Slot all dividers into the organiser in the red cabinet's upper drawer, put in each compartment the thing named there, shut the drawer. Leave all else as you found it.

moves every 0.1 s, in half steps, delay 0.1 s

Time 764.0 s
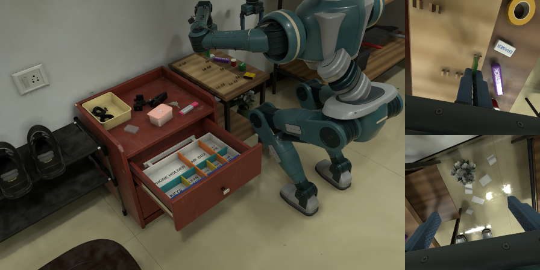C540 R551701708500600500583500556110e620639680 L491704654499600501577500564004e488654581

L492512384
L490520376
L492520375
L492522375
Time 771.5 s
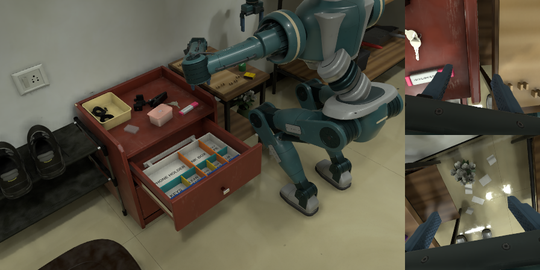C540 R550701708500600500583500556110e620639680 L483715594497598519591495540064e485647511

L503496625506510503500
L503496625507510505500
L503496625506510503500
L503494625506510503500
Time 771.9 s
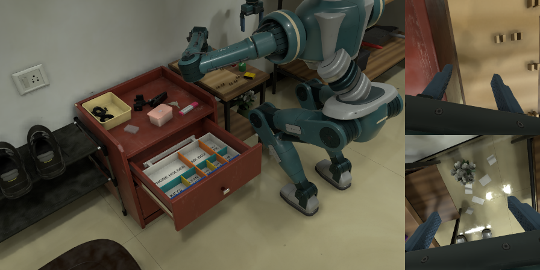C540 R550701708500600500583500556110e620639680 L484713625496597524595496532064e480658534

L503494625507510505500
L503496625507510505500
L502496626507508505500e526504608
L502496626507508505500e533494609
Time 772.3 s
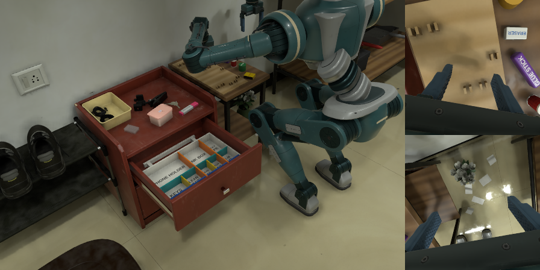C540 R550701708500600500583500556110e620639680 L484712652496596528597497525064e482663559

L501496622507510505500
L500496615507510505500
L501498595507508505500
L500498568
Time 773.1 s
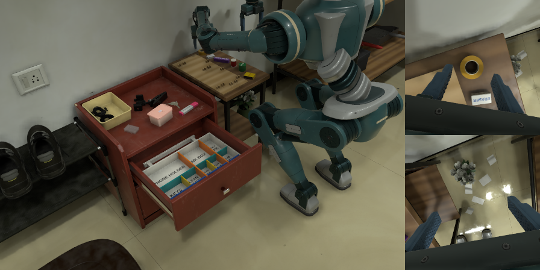C540 R550701708500600500583500556110e620639680 L485711684495594534599500516064e497660592

hold
hold
L497518504
L498534508
L498538510
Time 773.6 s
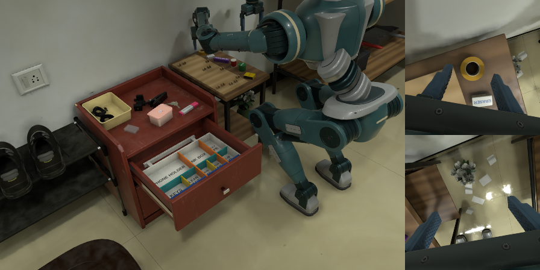C540 R550701708500600500583500556110e620639680 L484713685494594534599500517064e497661592

L498530510500500500471
L498516505
hold
L501500502
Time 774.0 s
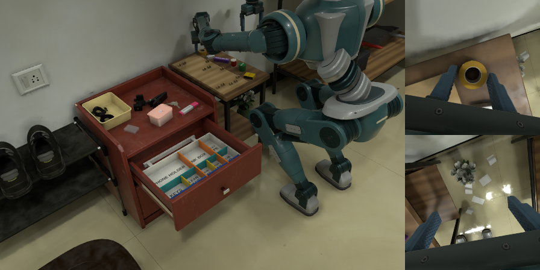C540 R550701708500600500583500556110e620639680 L484719687495594534599500517046e500663594

hold
L500500500
L499496498
L500472500500500500490
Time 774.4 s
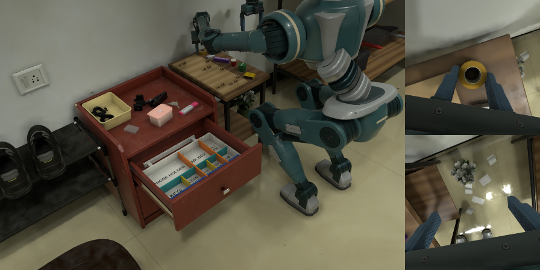C540 R550701708500600500583500556110e620639680 L484719687494594534599500517043e501663595

L500444496
L502428474498506501500
L502432444497512499500e448476441
L504458410497520499500
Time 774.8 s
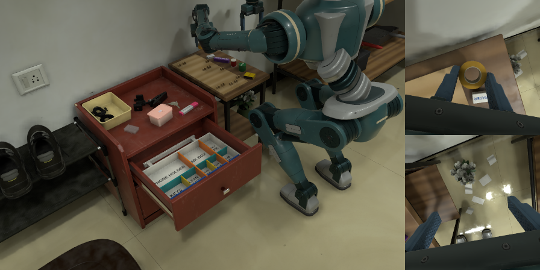C540 R551701708500600500583500556110e620639680 L484709684494594534599501515043e497660592

L507490381496526500500
L507508369495530498500
L507510369495530498500
L509512368495530498500
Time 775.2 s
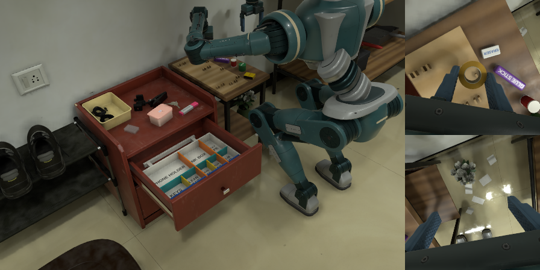C540 R550701708500600500583500556110e620639680 L486704658500595532600501495043e484660569

L509510368496528497500
L509510368497528499500e487480373
L507510369499530498500e497470375
L508510366498530496500e507464374
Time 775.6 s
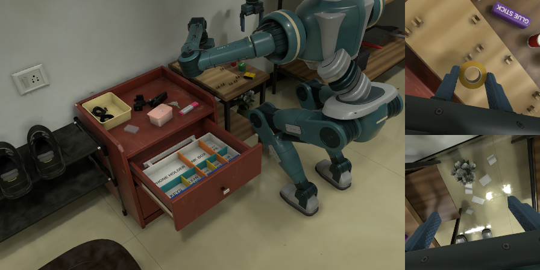C540 R550701708500600500583500556110e620639680 L488706630506595530597502474043e479658543

L506510367499530498500e518456377
L507508369499530498500
L509508368499530498500
L508510366501530497500
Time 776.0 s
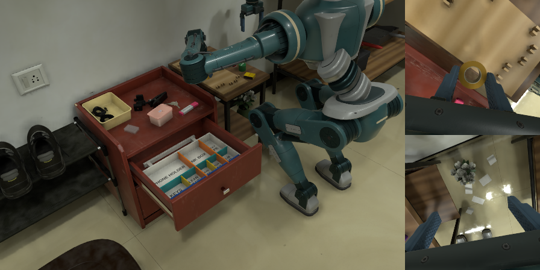C540 R550701708500600500583500556110e620639680 L490707602514595527589501454043e483649516

L507512369501528497500
L506522375501528497500
L507538381502526499500
L506568397502522499500e536466465
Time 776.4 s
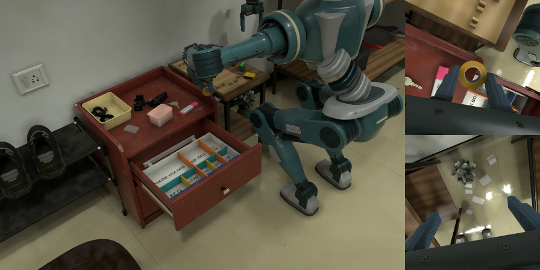C540 R551701708500600500583500556110e620639680 L491711575520595525577500436043e495633495

L505594420502518499500
L504610435502516499500
L504614444500512500500
L501610456500510500500
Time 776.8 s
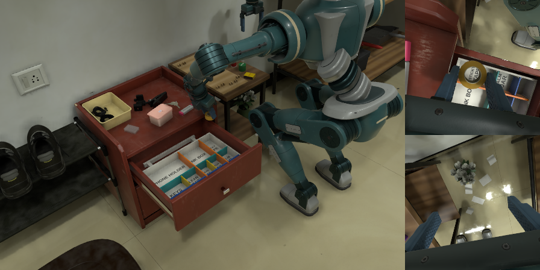C540 R551701708500600500583500556110e620639680 L493732558525594524568500427043e498629492

L501602468500508500500
L501582481
L501560493
L501532497
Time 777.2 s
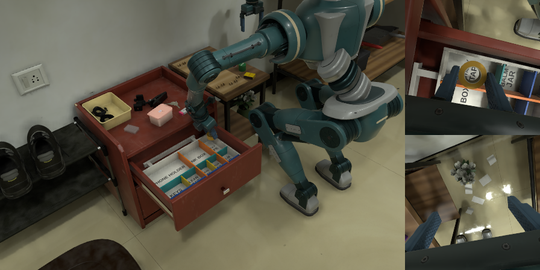C540 R550701708500600500583500556110e620639680 L493752552526594523565501424043e492638498

hold
hold
hold
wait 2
L500518500
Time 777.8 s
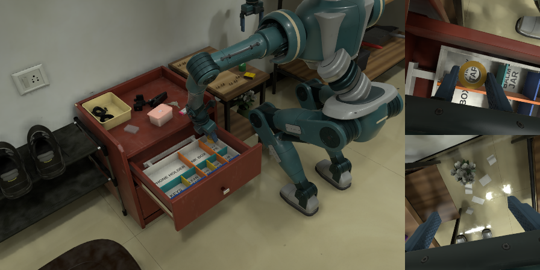C540 R551701708500600500583500556110e620639680 L493755552526594523565501424043e491641500

L502536499
L504548498
L502550499
L502542499498502501500
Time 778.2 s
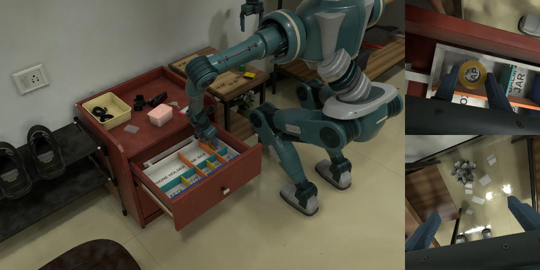C540 R550701708500600500583500556110e620639680 L493762552526594523565501424043e489645503

L500530500
L500514500
hold
hold
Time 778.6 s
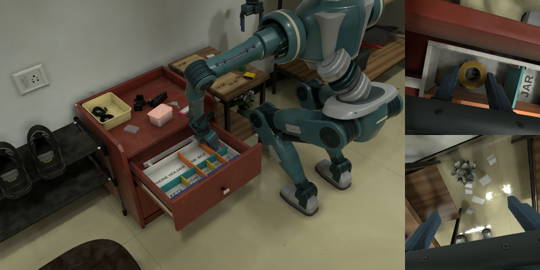C540 R550701708500600500583500556110e620639680 L493768552526594522565500424043e488650506

L500500500500500500510
L500500500500500500506
hold
hold
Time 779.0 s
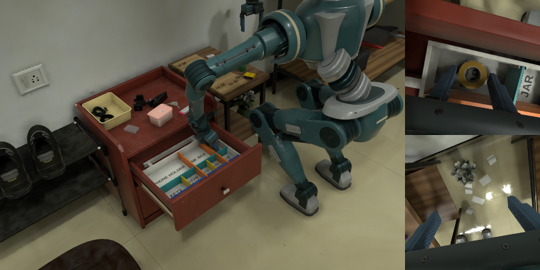C540 R550701708500600500583500556110e620639680 L493768552526594522565500424049e488650506

L500486500
L500460500
L498434501
L500414504500498500500
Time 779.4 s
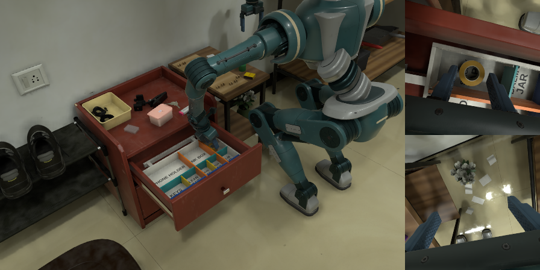C540 R550701708500600500583500556110e620639680 L493762552526594522565500424049e489647504

L504400516499494498500
L510390531495490498500
L513388545493488499500e527458470
L515388549494486501500e528470472
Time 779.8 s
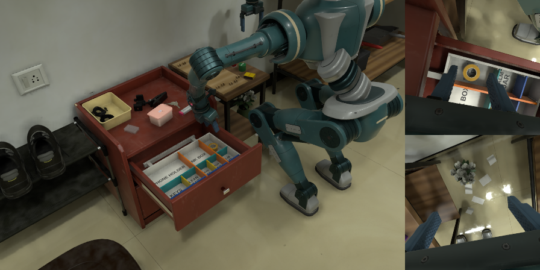C540 R550701708500600500583500556110e620639680 L495740556524595521568498427049e494635496

L518392554494484501500
L521398564493482499500
L525412580490478498500
L530434595488472499500
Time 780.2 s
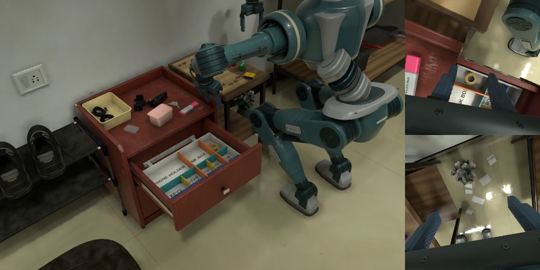C540 R551701708500600500583500556110e620639680 L498717569521596519577496436049e498630492

L535454608488468502500
L536470614486466503500
L537484616486466503500
L538490618488464504500e456580646
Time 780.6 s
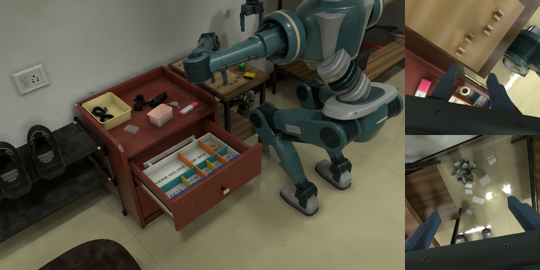C540 R550701708500600500583500556110e620639680 L505708592515598513590492457049e486644508

L537494616489464506500e472560651
L537498616489464506500
L540500617489464506500
L540500617490464507500
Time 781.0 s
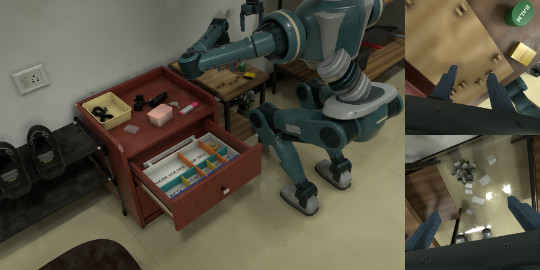C540 R550701708500600500583500556110e620639680 L513707617509599507598493483049e480659540

L538500614490466507500
L535500608490466507500
L530500590495472507500
L521498566498480505500
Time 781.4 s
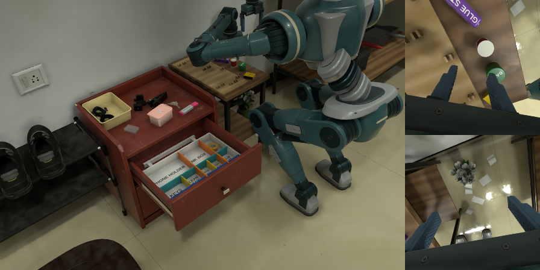C540 R550701708500600500583500556110e620639680 L520707638503600501600497506049e486663571

L512500539499488503500
L505500518
hold
L500500500
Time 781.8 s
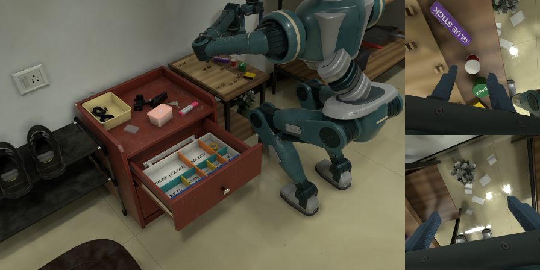C540 R550701708500600500583500556110e620639680 L523707648500600500599500516049e491663581

L500500500500500500500
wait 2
L500522500
L499544503
L498552501e503514496
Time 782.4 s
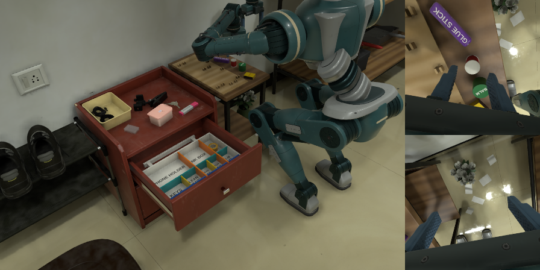C540 R551701708500600500583500556110e620639680 L523709648500600500599500516049e491664581

L500542500500500500470
L500524500
hold
hold
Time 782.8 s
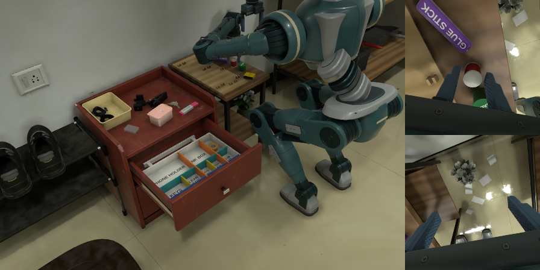C540 R550701708500600500583500556110e620639680 L523717648500600500599500516036e492667581

hold
hold
L500496500
L500474500500500500490
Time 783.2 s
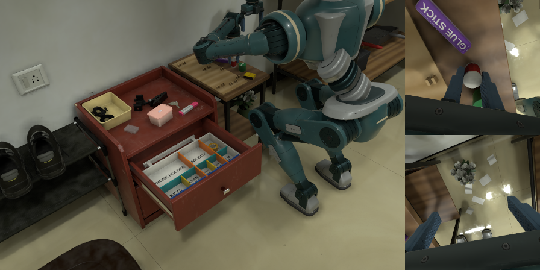C540 R550701708500600500583500556110e620639680 L523717648500600500599500516027e492667581

L495452496
L474448473500506500500
L451460447500514500500
L434480427500518500500
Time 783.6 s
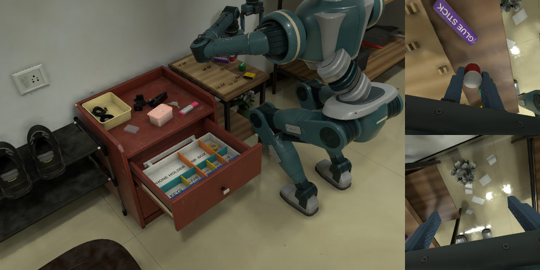C540 R551701708500600500583500556110e620639680 L521710646500600500599500515026e489663579

L425498415500522500500
L423506407500524500500
L426506404498524501500
L441506398498524501500
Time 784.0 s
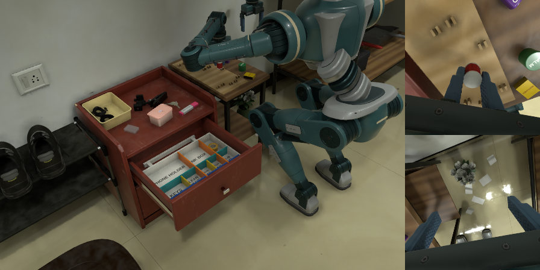C540 R550701708500600500583500556110e620639680 L504707625500600501600500497026e481661557

L455508390500524500500
L472508384500524500500
L482508381497524499500
L486512380497526499500
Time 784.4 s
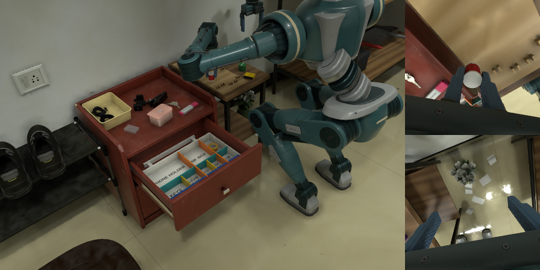C540 R550701708500600500583500556110e620639680 L495709601500600501598501478026e480655531

L488518380500526500500
L489526381500524500500
L488534384500524500500
L486544389500522500500
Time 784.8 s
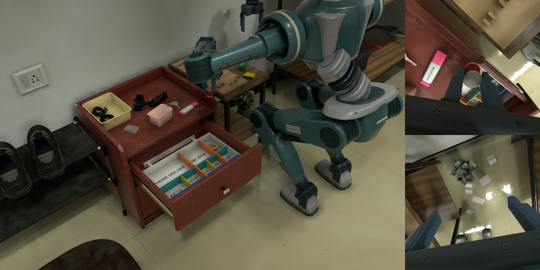C540 R550701708500600500583500556110e620639680 L493714575500600501592501460026e488642505

L487552391500522500500e552444440
L489558395498522501500
L489560395498522501500
L489560395500522500500
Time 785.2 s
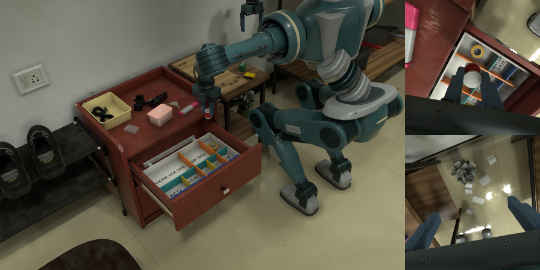C540 R551701708500600500583500556110e620639680 L490725552500600500584501445026e499630492

L489560395500522500500
L489560395500522500500
L490560396498522501500e504492498
L492560400498522501500e499504498
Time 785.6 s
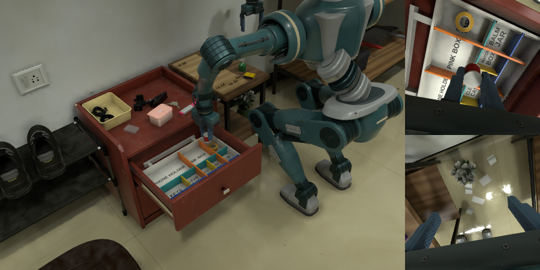C540 R550701708500600500583500556110e620639680 L488739529500600501574500432026e503623489

L491558412500520500500
L495554439500512500500
L498544471
L499526494
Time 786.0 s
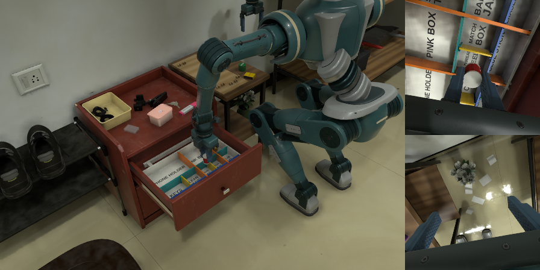C540 R551701708500600500583500556110e620639680 L487751514500600501565501424026e501625490

L500508500
L500500500500502500500
hold
hold
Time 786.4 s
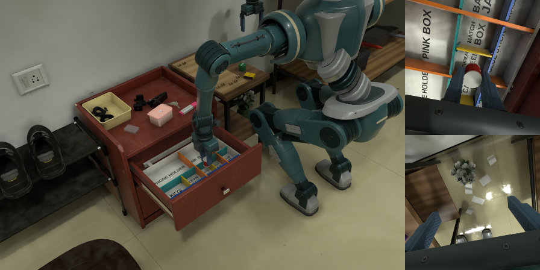C540 R551701708500600500583500556110e620639680 L487753513500600500565501424026e499628492

L496518502
L493536504498500501500
L497550504
L498550501
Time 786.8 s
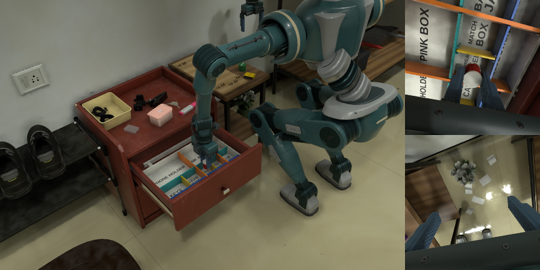C540 R550701708500600500583500556110e620639680 L486758514499600500565500424026e497631493

L500544500
L500530500
L500514500
hold
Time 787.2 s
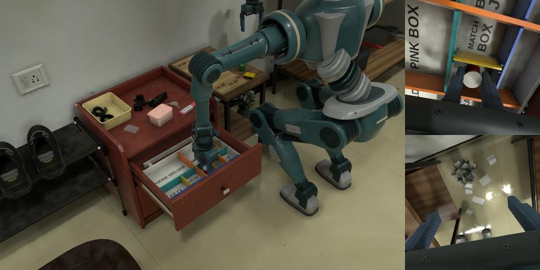C540 R550701708500600500583500556110e620639680 L486767514499600500565500424026e493639497

hold
L500502500500500500510
L500502500500500500506
hold
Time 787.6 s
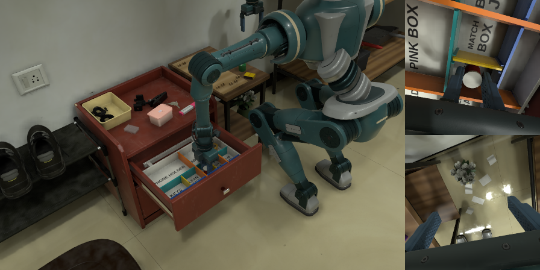C540 R551701708500600500583500556110e620639680 L486767514499600500565500424033e493639497

hold
L500494500
L500472500
L499448503500498500522
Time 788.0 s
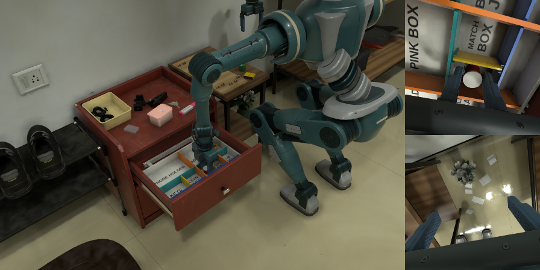C540 R550701708500600500583500556110e620639680 L486766514499600500565500424032e493639497

L502430521500490500500
L508422545500480500500
L515426574502466499500e531470472
L520432596502456499500
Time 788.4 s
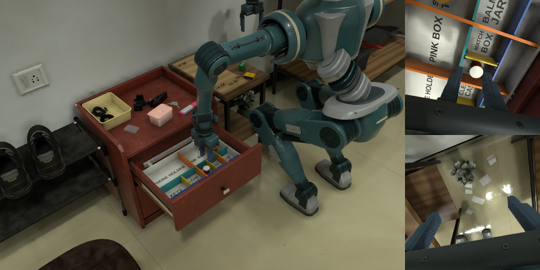C540 R551701708500600500583500556110e620639680 L487750520499600500572500431035e498629492

L521436607500452500500
L521436607499450498500
L521436607500450500500
L521436607500450500500
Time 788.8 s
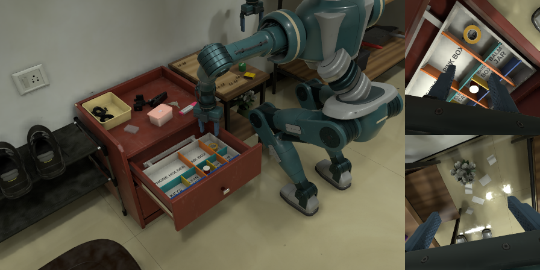C540 R550701708500600500583500556110e620639680 L492736543500600500592500461054e501629490

L523438608502450499500
L528442608502450499500
L538448609500448500500
L549454608500446500500
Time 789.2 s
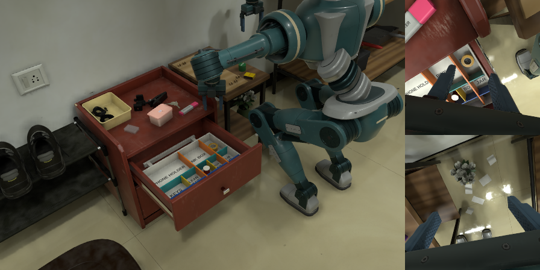C540 R551701708500600500583500556110e620639680 L497723566500600500600500498054e494636496

L560462604502444499500
L569472599502442499500
L577482597499442498500e460556628
L582488594500442500500e471548640
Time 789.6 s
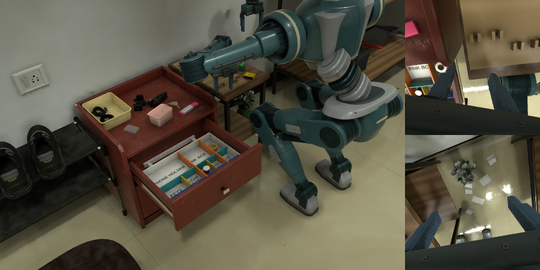C540 R550701708500600500583500556110e620639680 L511715588500600500592500539054e483649516

L585490591500442500500e489548644
L587490590502442499500e506548642
L585492586502446499500e518540636
L575492578500452500500
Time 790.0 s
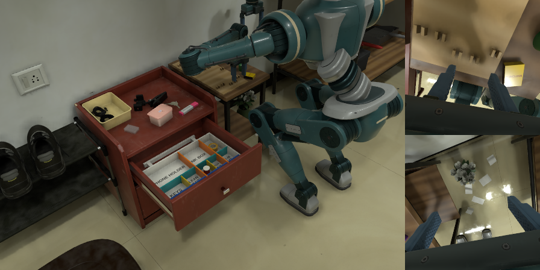C540 R550701708500600500583500556110e620639680 L529713608500600500568500573054e480659547

L558494557500462500500
L539496538502474499500
L519498519502488499500
L506500506
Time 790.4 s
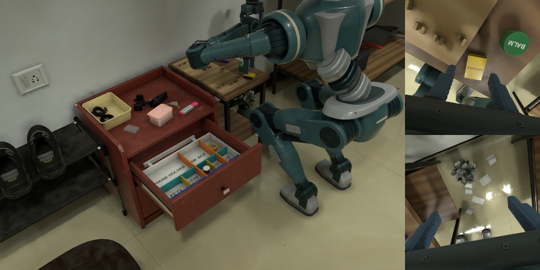C540 R550701708500600500583500556110e620639680 L539712619500600500548500588054e485664568

hold
hold
L500518500500498500500
L498534501500496500500
L498538501
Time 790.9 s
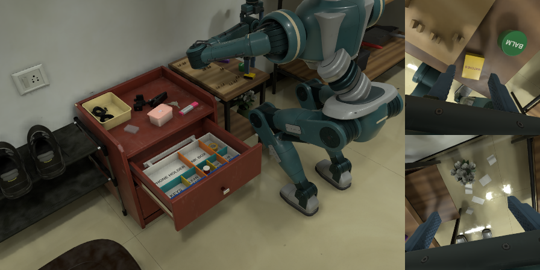C540 R551701708500600500583500556110e620639680 L540713619500600500547500588054e486665568

L500530500500500500471
L500518500
hold
hold
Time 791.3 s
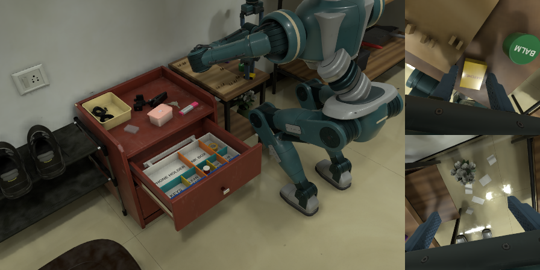C540 R550701708500600500583500556110e620639680 L539720619500600500546500589042e486668567

hold
hold
L500496500
L500474500500500500490
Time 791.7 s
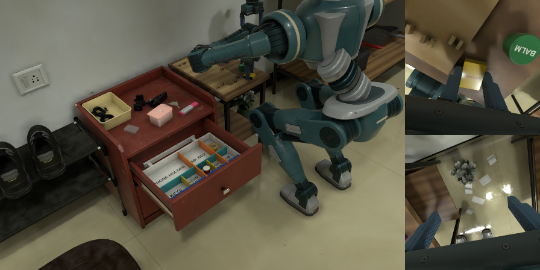C540 R551701708500600500583500556110e620639680 L539720619500600500546500589033e486668567

L496448497500498500500
L474438482500490500500
L450444461499482498500
L426470442499474498500e467466400
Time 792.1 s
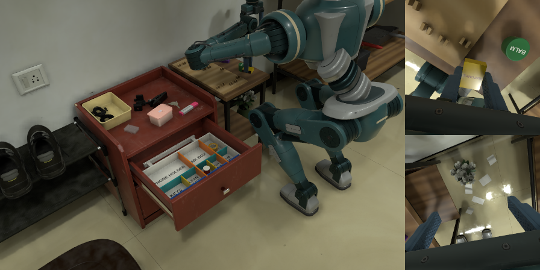C540 R551701708500600500583500556110e620639680 L536709617500600500542500591033e484664566

L409496428500468500500e472462372
L402508423500464500500
L403510420498464501500
L404510418498464501500
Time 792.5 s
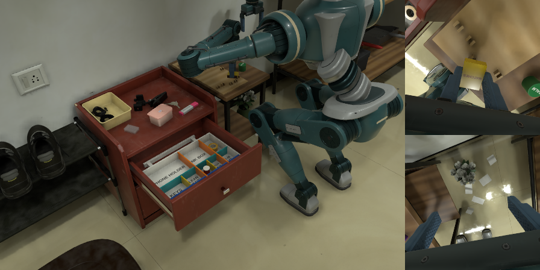C540 R550701708500600500583500556110e620639680 L519708603501600501522499598033e479656540

L411512414498464501500
L424518405500462500500
L442526395500460500500
L461538389498462501500
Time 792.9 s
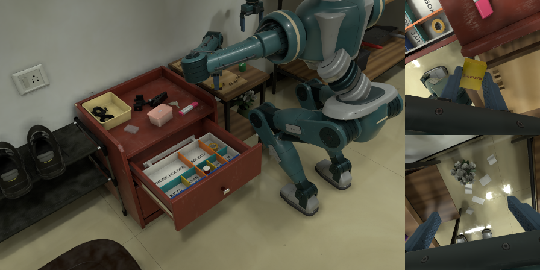C540 R550701708500600500583500556110e620639680 L499711581501600500490500600033e484646512

L476548388498464501500
L489558390500466500500
L499566396500470500500e545454453
L504572398500472500500
